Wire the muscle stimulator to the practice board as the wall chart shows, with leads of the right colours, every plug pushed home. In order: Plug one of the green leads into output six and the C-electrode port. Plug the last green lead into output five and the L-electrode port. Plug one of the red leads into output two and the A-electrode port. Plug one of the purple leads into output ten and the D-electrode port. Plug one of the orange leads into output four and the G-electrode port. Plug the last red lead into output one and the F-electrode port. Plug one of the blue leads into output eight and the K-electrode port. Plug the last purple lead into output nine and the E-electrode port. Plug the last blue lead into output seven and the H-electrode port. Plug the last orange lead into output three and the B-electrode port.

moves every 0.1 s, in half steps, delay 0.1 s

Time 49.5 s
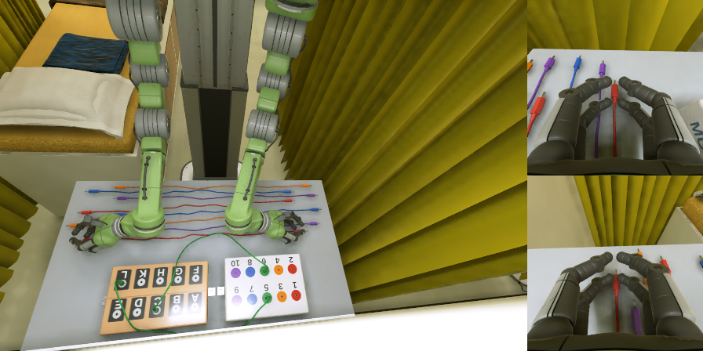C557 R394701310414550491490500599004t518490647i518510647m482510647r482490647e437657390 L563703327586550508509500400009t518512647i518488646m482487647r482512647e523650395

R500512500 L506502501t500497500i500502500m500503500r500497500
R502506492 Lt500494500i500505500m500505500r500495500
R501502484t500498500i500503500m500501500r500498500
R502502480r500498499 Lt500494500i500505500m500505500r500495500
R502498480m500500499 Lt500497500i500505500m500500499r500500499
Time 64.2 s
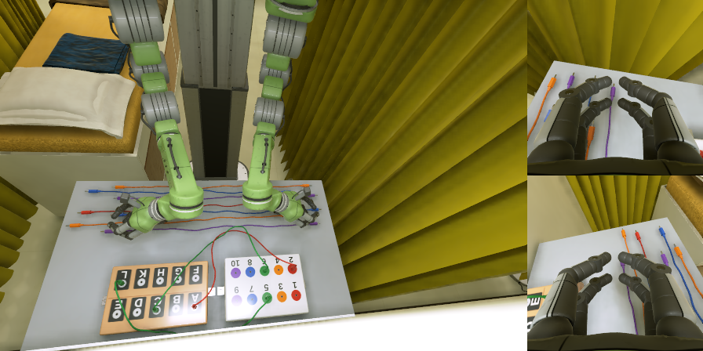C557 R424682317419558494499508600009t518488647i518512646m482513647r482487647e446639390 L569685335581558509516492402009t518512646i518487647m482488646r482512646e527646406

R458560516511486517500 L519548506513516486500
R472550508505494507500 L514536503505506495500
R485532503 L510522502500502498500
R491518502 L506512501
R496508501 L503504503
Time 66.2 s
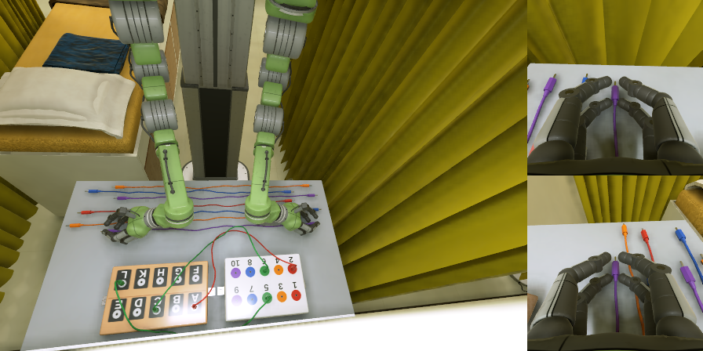C557 R412704318414550491490500599009t518488647i518512646m482512646r482488646e442651394 L577704335586550508509499400009t518512646i518487647m482488646r482512646e528653405

Rt500505500i500496500m500496500r500504500 Lt500495500i500505500m500504500r500496500
Lm500504500
Rt500505500i500495500r500504500 Lt500495500i500505500m500505500r500496500
Rt500505500i500495500m500495500r500505500 Lt500495500i500505500m500502500r500500501
Ri500495500m500499500r500501500 Lt500496498i500507497m500507497r500493497
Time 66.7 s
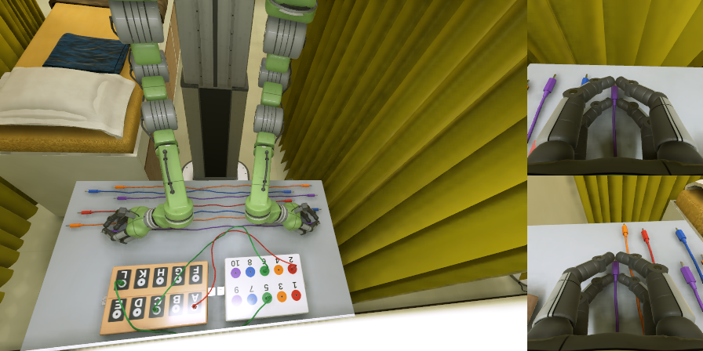C557 R412704318414550491490500599000t518493647i518508646m482511647r482490647e442651393 L577704335586550508509500400000t518507646i518492647m482490647r482510647e528653405

Rt500505497i500492496m500491496r500509496 Lt500496497i500508496m500509496r500491496
R497504503t500502498i500496497m500495497r500505497 L500500502t500497498i500506497m500507497r500493497
R497498503m500495498 L500496502t500493498i500509496m500511496r500489496
R497490503t500507497i500491496m500489496r500511496 L500488502t500492497i500510495m500512495r500488495
R499480504t500508497i500489496m500488496r500512496 L500476502t500492497i500512495m500513495r500487495
R503470503t500508497i500488495m500487495r500513495 L495468503t500491496i500513494m500514494r500486494
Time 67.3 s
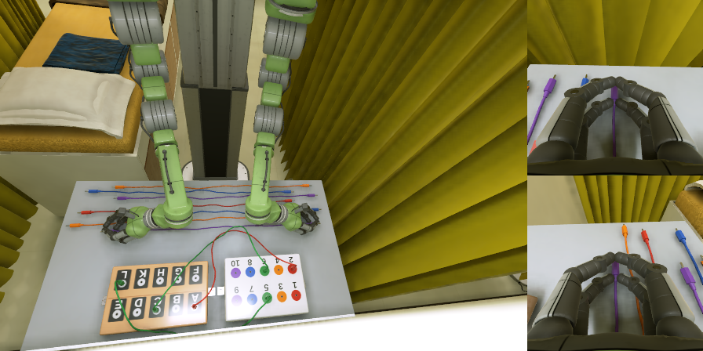C557 R412703318414550491490500599000t518494646i518507646m482509646r482491646e442650394 L577703335586550508509500400000t518506646i518494646m482491646r482508646e528653405

R509462504t500509496i500487494m500486494r500514494 L491464504i500514493m500516493r500485493
R511464504t500510495i500486493m500485493r500515493 L489464502t500490495i500516492m500517492r500483492
R512468502i500485492m500483492r500516492 L488470499t500489494i500517491m500518491r500482491
R508478502t500511494i500483491m500482491r500518491 L490478500t500488494i500518491m500519491r500481491
Rt500512494i500482491m500481490r500519490 Lt500487494i500519490m500520490r500480490
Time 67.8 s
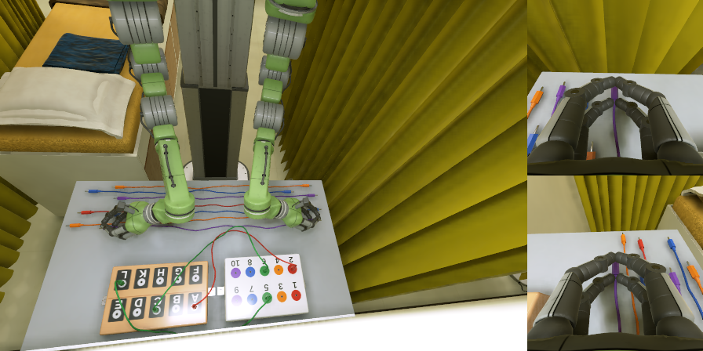C557 R414695319414550491490500599000t518495646i518506646m482509646r482492646e442647395 L575694335586550508509500400000t518505646i518494646m482491646r482508646e527650406

Rt500513493i500481490m500480489r500520489 Lt500487493i500520489m500522489r500478489
Rt500514493i500480490m500479489r500521489 Lt500486493i500522488m500523488r500477488
Ri500479489m500477488r500522488 Lt500485492i500523487m500524487r500476487
R502492500497502497500t500515492i500478488m500476487r500524487 L496490499497496503500t500484491i500524486m500525486r500475486
R503478495491508492500t500516491i500476486m500475486r500525486 L489478494492492507500i500525485m500526485r500474485
R504462489485518485500t500517491i500475486m500474485r500526485 L482462488485484513500t500483490i500526484m500527484r500473484
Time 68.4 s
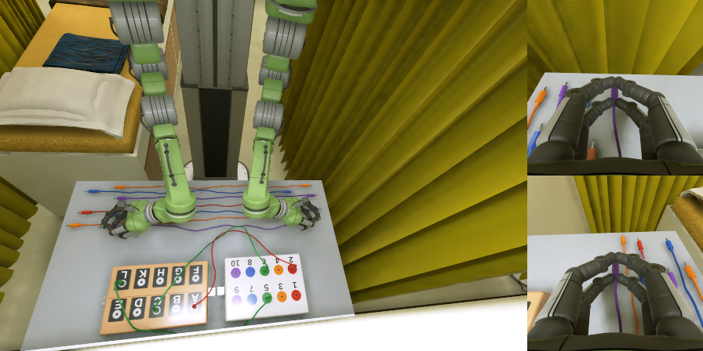C557 R415693318414551491490501600000t518496646i518506646m482509646r482492646e442647395 L574693335586551508510499401000t518505646i518494646m482491646r482508647e527649406

R505448485476528477500t500517490i500474485m500473484r500527484 L475448484475476521500t500482490i500527484m500529483r500472483
R508442483470534469500t500518489i500473484m500472483r500528483 L471440482469470528500t500481489i500528483m500530482r500471482
R508444481468538467500t500519489i500472483m500471482r500529482 L469442483467468530500i500529482m500531481r500470481
R510450482468538467500t500520488i500471482m500470481r500530481 L467448481467468530500t500480488i500530481m500532480r500469480
R513454478468536469500i500470481m500469480r500531480 L465456480469468530500t500479487i500531480m500533479r500467479
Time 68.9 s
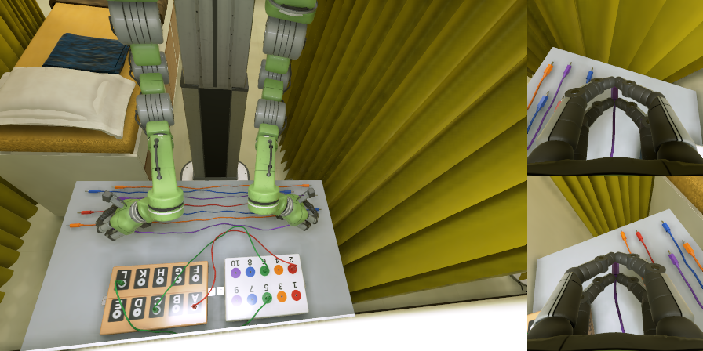C557 R417681314427568499519522596000t518496646i518506646m482509646r482492646e441640389 L567680330571569512534481408000t518504646i518495646m482491646r482508647e528641400

R514458474470536469500t500521487i500469480m500468479r500532479 L464460478469468530500i500532479m500534478r500467478
R516462473470536467500t500522487i500468479m500467479r500533478 L460464477467468528500t500478486i500533478m500535477r500466477
R518462471468536467500t500523486i500467478m500466477r500534477 L458468475467468528500t500477486i500534477m500536476r500465476
R518462471468536469500t500523485i500466477m500465476r500535476 L456470474469468530500t500476485i500535476m500537475r500464475
R518466471468538469500t500524485i500466476m500464475r500536475 L456470476469468530500t500476484i500536474m500538474r500463473
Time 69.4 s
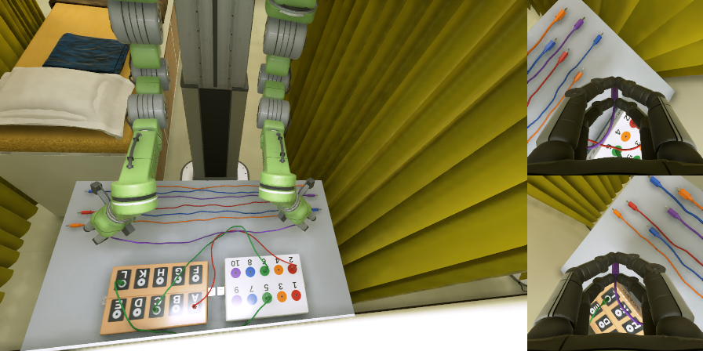C557 R421671307450586497557536574000t518496646i518506646m482508646r482492646e439635382 L556671323547588506565470430000t518504645i518495646m482492646r482508647e529635395

R521470470468538467500t500525484i500465475m500463474r500537474 L454470476467468530500t500475484m500538473r500462473
R521476468470536467500t500525483i500464474m500462473r500538473e493502486 L454470476467468528500t500474483i500537472m500539472r500461471e502496498
R524484464468536469500t500526483i500463473m500461472r500539472e494496491 L454472474467470528500t500474482i500538471m500540470r500460470e502494502
R527492461468536469500t500527482i500462472m500460471r500540471 L452474474467470530500t500473481i500539470m500541469r500459469
R529500459468536467500t500527481i500461470m500459469r500540469 L451478473467468530500i500540469m500542468r500458468
